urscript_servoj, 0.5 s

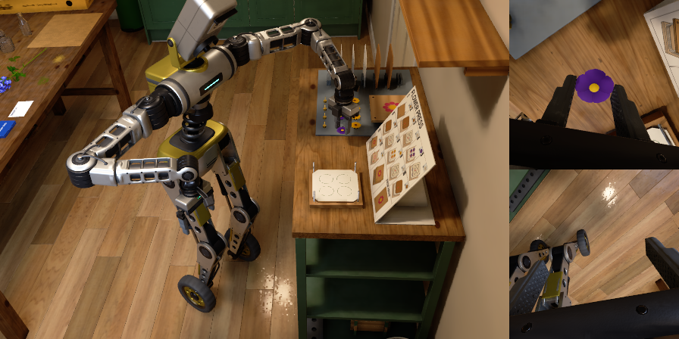R joints 94 89 -102 131 -95 84 -137, 300 -340 125, 0 0 -100, 0 -100 0, 110. L joints 92 62 -103 99 89 -78 112, 444 321 97, 0 1 -100, 96 -26 0, 40. Torso joints 462. Base. Camera 1127 -1038 1253, -48 57 -67, 81 58 -8
servoj([1.6437, 1.5516, -1.7744, 2.2914, -1.6564, 1.4716, -2.3969]) # right
rq_move(0) # right
servoj([1.5976, 1.0770, -1.8042, 1.7287, 1.5451, -1.3667, 1.9572]) # left
rq_move(162) # left
set_torso([0.462])
set_base([0.000, 0.000, 0.0000])

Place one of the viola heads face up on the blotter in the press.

servoj([1.6451, 1.5524, -1.7729, 2.2918, -1.6538, 1.4736, -2.3975]) # right
servoj([1.5882, 0.6999, -1.7785, 1.4813, 1.5987, -1.3822, 2.0924]) # left
rq_move(165) # left
set_torso([0.461])
set_base([0.000, 0.000, 0.0003])
